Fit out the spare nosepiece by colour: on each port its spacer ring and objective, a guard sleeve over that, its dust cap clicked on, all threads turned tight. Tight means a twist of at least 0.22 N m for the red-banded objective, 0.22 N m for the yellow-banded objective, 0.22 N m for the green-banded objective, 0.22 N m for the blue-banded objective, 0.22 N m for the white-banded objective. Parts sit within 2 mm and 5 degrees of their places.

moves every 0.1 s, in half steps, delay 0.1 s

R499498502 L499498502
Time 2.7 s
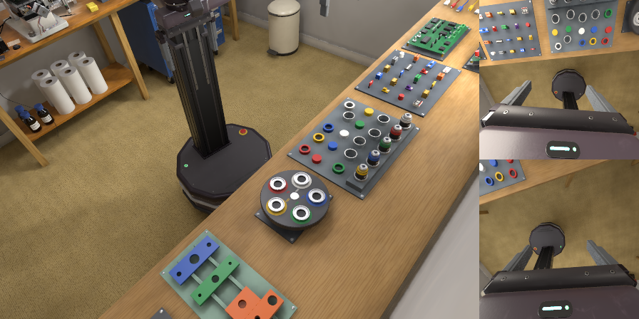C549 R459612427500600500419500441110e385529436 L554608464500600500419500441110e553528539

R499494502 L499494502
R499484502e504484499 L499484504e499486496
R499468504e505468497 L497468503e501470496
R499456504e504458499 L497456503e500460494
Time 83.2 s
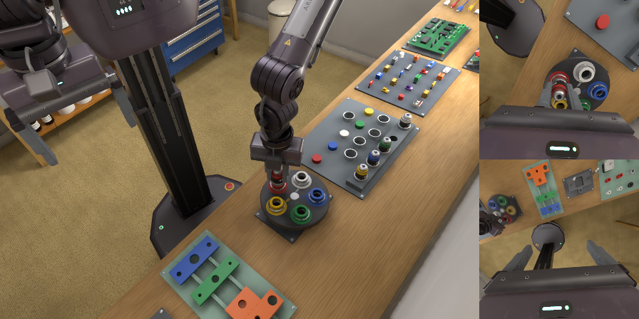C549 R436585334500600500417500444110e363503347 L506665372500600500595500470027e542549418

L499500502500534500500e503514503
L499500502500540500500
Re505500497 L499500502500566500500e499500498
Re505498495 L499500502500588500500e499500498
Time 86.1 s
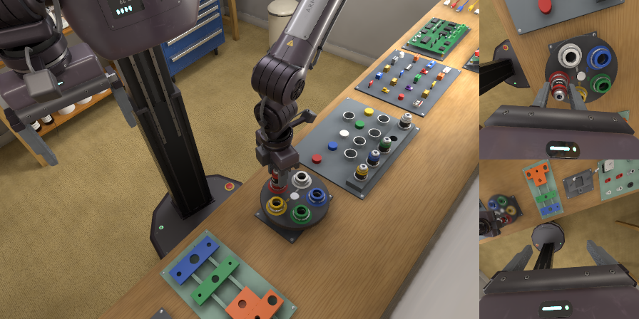C549 R436585334500600500417500444110e363503347 L505665372500600500555500416037e544553420

L501498502500392500500e504522509
L499500502500394500500
L499500502500394500500
L499500502500394500500
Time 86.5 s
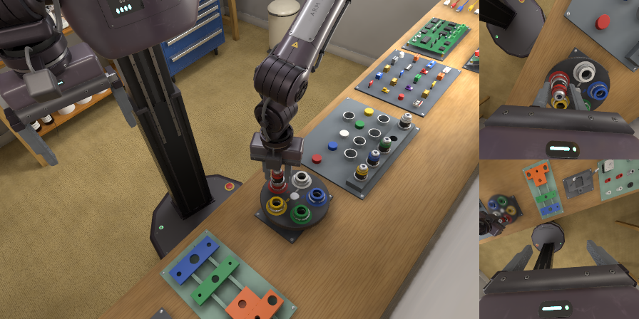C549 R436585334500600500417500444110e363503347 L506665372500600500599500484037e545559423

L499498502498394499500
L499498502500394500500
L499498502500394500500
L499500502500394500500e498520506
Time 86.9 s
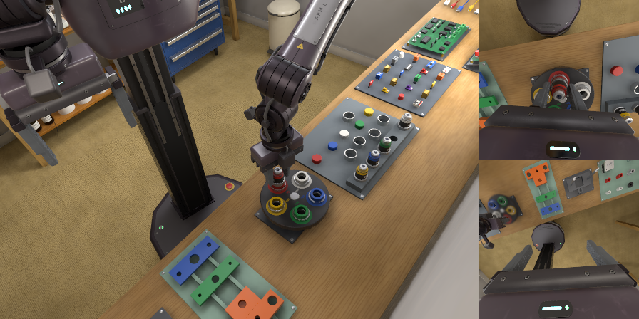C549 R436585335500600500417500444110e363503347 L506665372500600500579500562037e546565426

L499500502500394500500
L499498502500394500500
L499498504500394500500e496510499
L499500504500392500500e497498495
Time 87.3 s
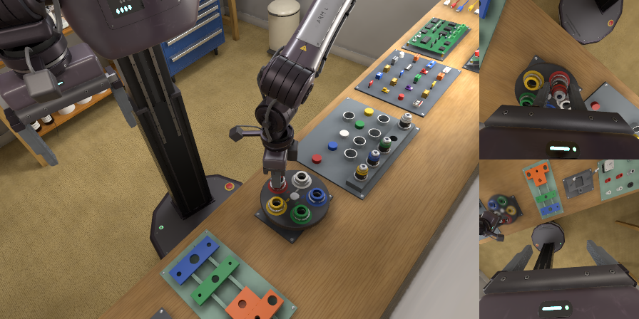C549 R436585334500600500417500444110e363503347 L506665372500600500509500600037e546570428

L498498501500392500500e497500495
L499500502500394500500e498496493
L499500502500394500500
L499498502500394500500e499500498
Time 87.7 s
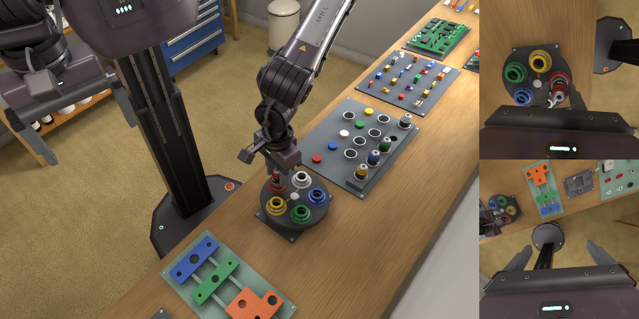C549 R436585334500600500417500444110e363503347 L506665372500600500433500574037e546569428

L501498504500394500500
L499498502500392500500e499496496
L499500504500392500500e498496493
L500498500500394500500
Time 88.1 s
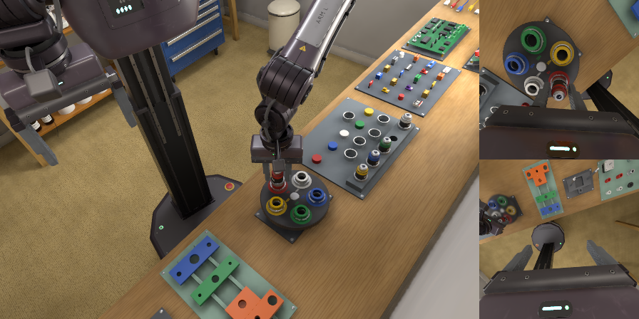C549 R436585335500600500417500444110e363503347 L506665372500600500400500501037e546570428

L499500504500400500463
L499498504500428500500
L499498502500460500500
L500498500500482500500e499496496
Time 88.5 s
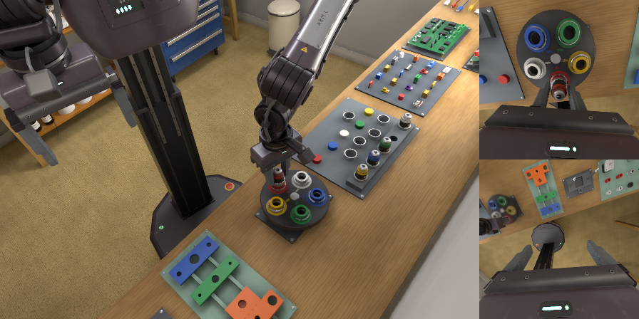C549 R436585334500600500417500444110e363503347 L505665372500600500419500441029e545573429

hold
L499500502
hold
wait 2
L499500502500532500500
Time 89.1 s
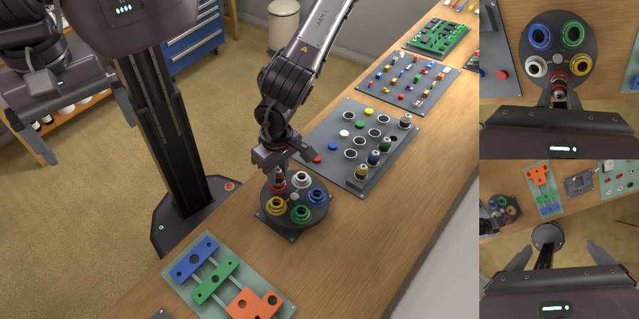C549 R436585334500600500417500444110e363503347 L505665372500600500422500437027e545572429

L499500502500566500500
L499500502500588500500
L499500502500600500500e503476490
L499500502500606500500
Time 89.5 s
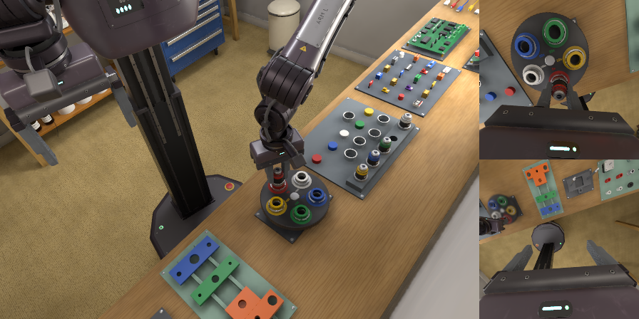C549 R436585335500600500417500444110e363503347 L506665372500600500403500476027e545570428

L499500502500608500500
L498500501500608500500
L498500501500606500500e496478484
L498500501500606500500
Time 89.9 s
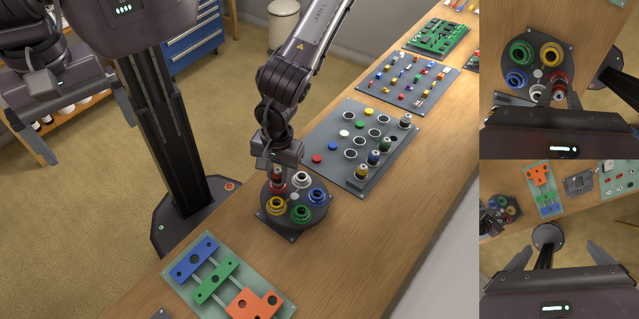C549 R436585334500600500417500444110e363503347 L506665372500600500416500555027e546565426

L498500501500608500500
L498500501500608500500e496470484
L498500501500606500500
L498500501500606500500
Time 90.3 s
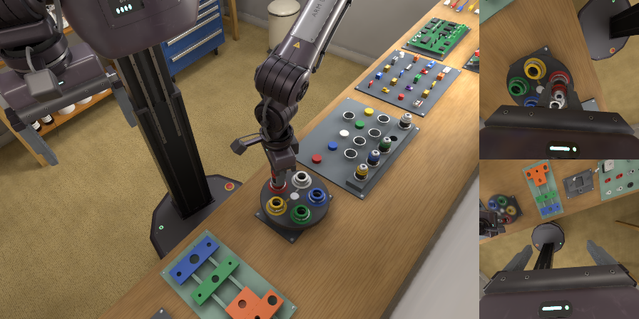C549 R437585335500600500417500444110e363503347 L506665372500600500483500599027e545559423

L497500503500606500500
L497500503500606500500e489474480
L497500503500608500500
L497500503500608500500
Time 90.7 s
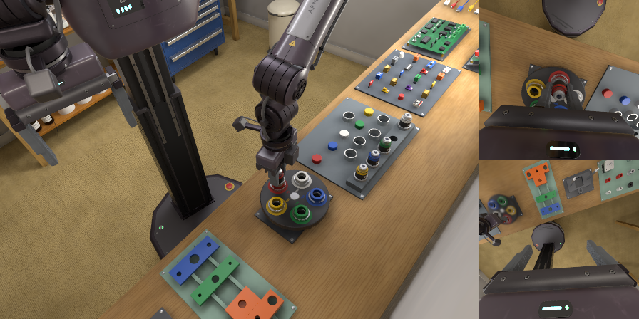C549 R437585334500600500417500444110e363503347 L506665372500600500561500580027e544554420

L499500504500602500500e494492490
L499500504500576500500
L499500504500548500500
L499500504500538500500e499506498
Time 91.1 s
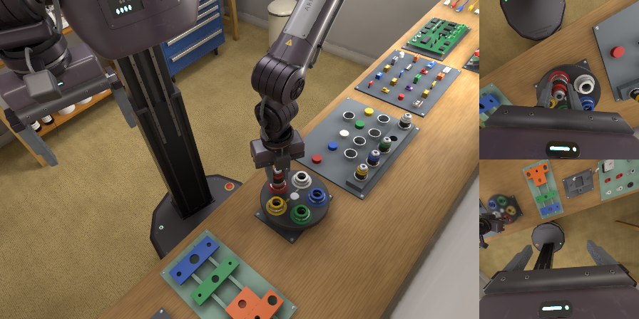C549 R436585334500600500417500444110e363503347 L506665372500600500598500519027e543550418

L499500504500536500500e501516502
L499500504500534500500
L499500504500540500500
L499500504500566500500e499506498
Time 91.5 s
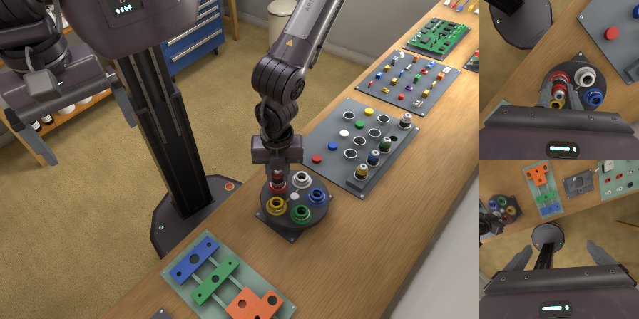C549 R437585334500600500417500444110e363503347 L506665372500600500600500491027e543551419

L499500504500592500500
L499500504500604500500e497502495
L499500504500606500500e499504496
L499500504500606500500e499504496
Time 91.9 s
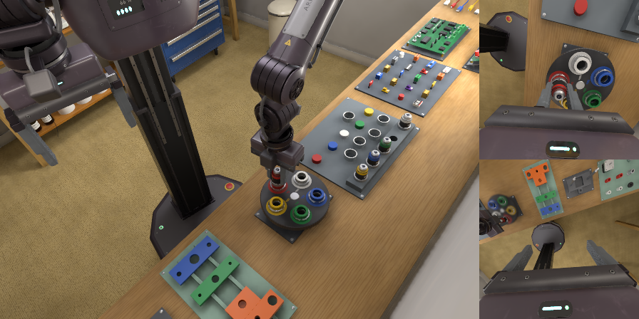C549 R436585334500600500417500444110e363503347 L505665372500600500574500433027e543550418

L499500504500608500500e501504498
L499500504500606500500e497500495
L499500502500600500510
L499500502500572500500
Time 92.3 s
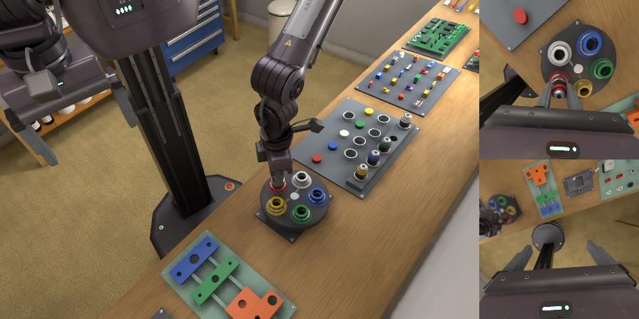C549 R436585334500600500417500444110e363503347 L505665372500600500502500400027e542550418

L499500502500540500500
L499500502500518500500
hold
hold
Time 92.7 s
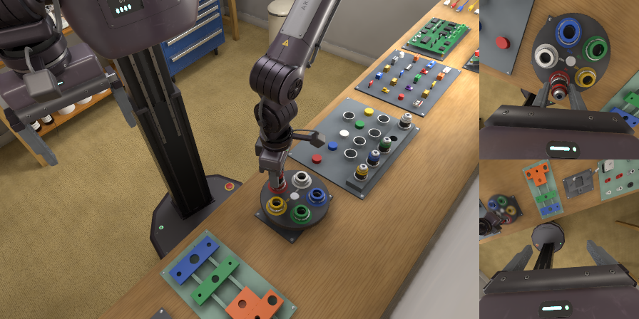C549 R436585334500600500417500444110e363503347 L505665372500600500465500406037e541548417

hold
hold
hold
L499498502498472499500
L499498502500440500500
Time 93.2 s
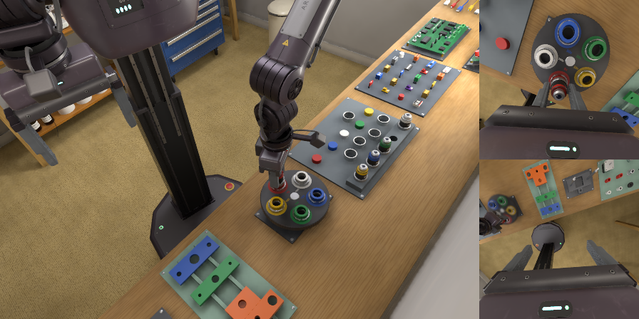C549 R436585334500600500417500444110e363503347 L505665372500600500468500405037e541547417

L501500504500420500500
L501500502500410500500
L499500502500406500500
L499498502500404500500
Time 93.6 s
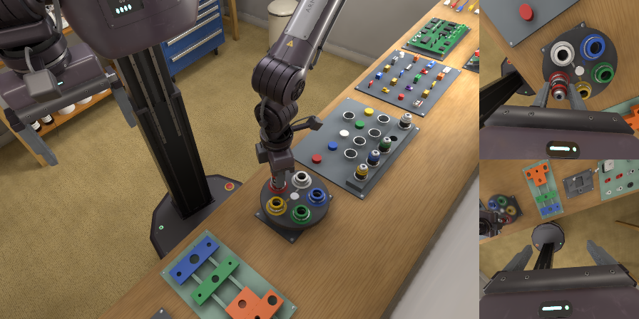C549 R436585334500600500417500444110e363503347 L506665372500600500530500405037e543552419

L499498504500404500500
L499500502500404500500
L499500502500404500500
L499498502499404498500
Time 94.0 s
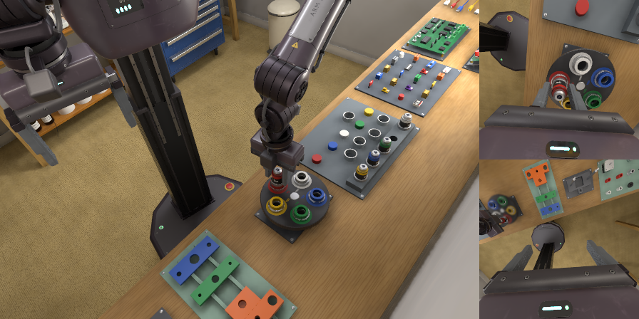C549 R436585334500600500417500444110e363503347 L505665372499600500587501450037e545558423

L499498502499404498500
L499500502500404500500
L499500502499404502500e500518506
L499498502500404500500
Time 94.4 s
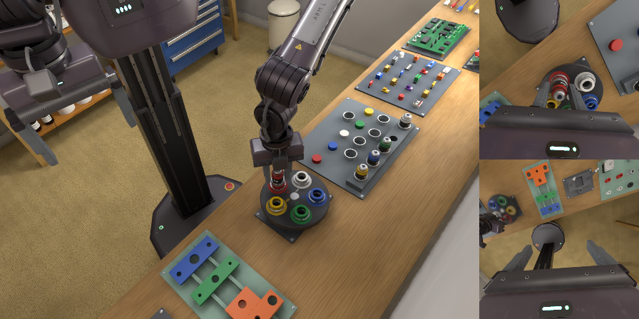C549 R436585334500600500417500444110e363503347 L506665372500600500598500522037e545564425

L499498502500404500500
L499498502500404500500
L499500504500404500500
L499500504500408500463
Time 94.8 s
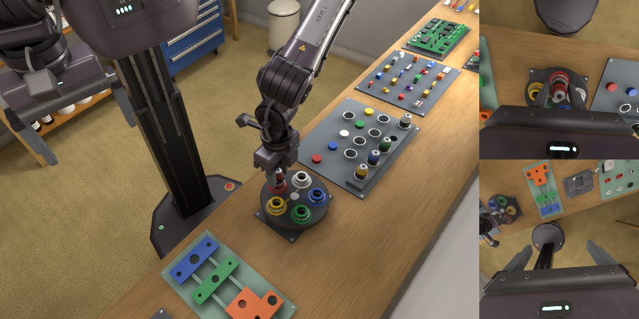C549 R436585334500600500417500444110e363503347 L505665372500600500557500582037e546568427

L499498502500434500500
L499498502500464500500
L499500502501486498500
hold
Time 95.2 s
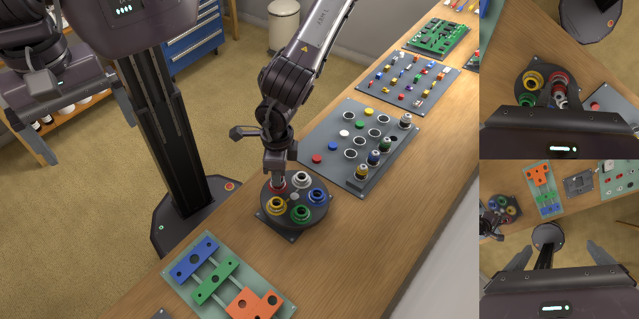C549 R436585334500600500417500444110e363503347 L505665372500600500518500598027e546572429

L499500502500500500500
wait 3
L499500502500526500500e500488494
L499500502500552500500
L499500502500560500500
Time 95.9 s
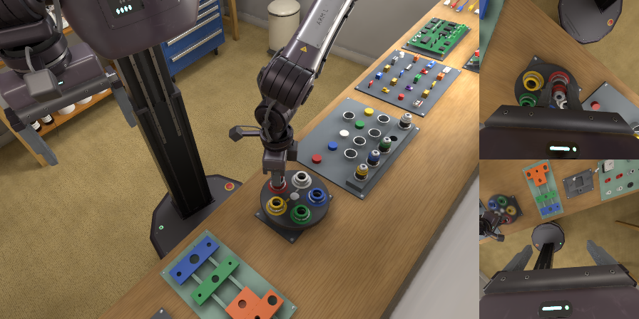C549 R436585335500600500417500444110e363503347 L505665372500600500525500597026e545571428

L499500502500560500500
L499500502500560500500
L499500502500558500500
L499500502500556500500
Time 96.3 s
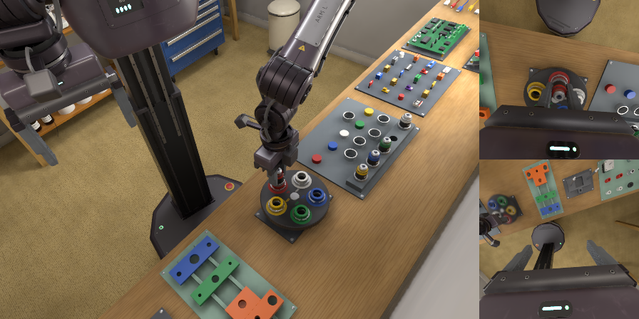C549 R436585335500600500417500444110e363502347 L505665372500600500566500575026e546568427

L499500502500556500500
L499500502500558500500
L499500502500558500500
L499500502500556500500e499482489
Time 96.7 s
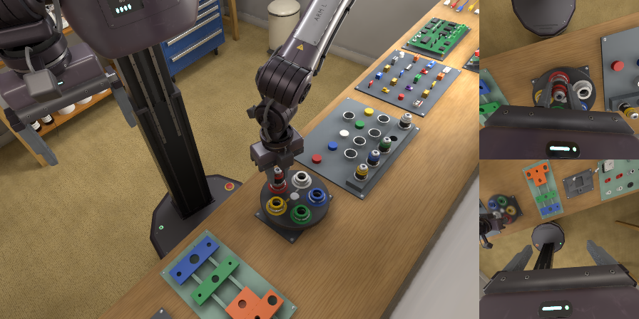C549 R436585334500600500417500444110e363502347 L506665372500600500592500540026e546566426

L499500502500556500500
L499500502500556500500
L499500502500556500500
L499500502500556500500
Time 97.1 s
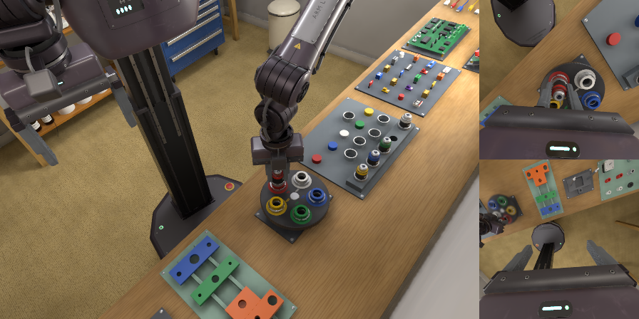C549 R436585334500600500417500444110e363503347 L506665372500600500600500497026e545562424

L499500502500558500500
L499500502500558500500
L499498502500496500500
hold
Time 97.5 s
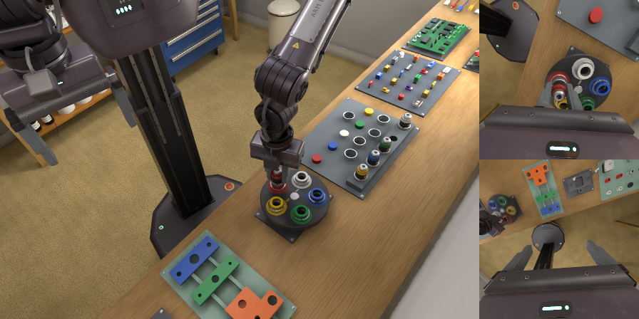C549 R436585334500600500417500444110e363503347 L506665372500600500590500456027e545560423

hold
hold
hold
L499498502500524500500
L499498502500552500500
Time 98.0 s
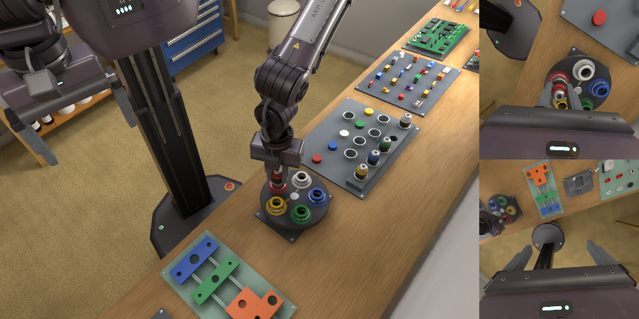C549 R436585334500600500417500444110e363503347 L506665372500600500594500467026e545561424

L499498502500566500500
L499498502500564500500
L501498504500540500500
hold
